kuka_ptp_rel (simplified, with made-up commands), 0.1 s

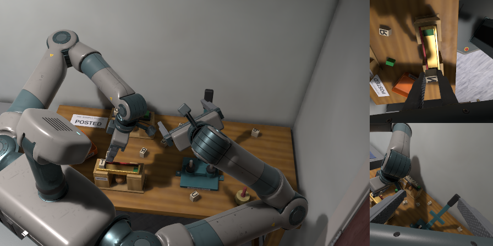R joints 77 29 -19 144 -96 103 27, 461 -78 435, 55 67 -50, 84 -46 29, 128. L joints 100 28 -94 132 -70 99 -133, 374 150 162, -16 29 -94, -85 -53 -2, 27. Torso joints 655. Base. Camera -225 -532 1290, 57 37 -73, 59 -81 5

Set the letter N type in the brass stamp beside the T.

L: PTP_REL {A1 -0.18, A2 0.02, A3 -0.10, A4 0.12, A5 -0.23, A6 -0.05, A7 0.10}
L: GRIP(20.6)
